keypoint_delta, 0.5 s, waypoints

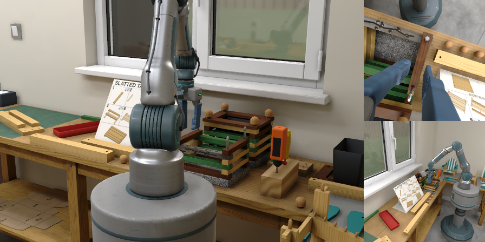R 14 478 1673, 0 100 -1, -84 1 54, 33. Base. Camera 647, 0 27 96, 100 0 0

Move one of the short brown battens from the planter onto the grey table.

R503537497499500502499500502 B500500500
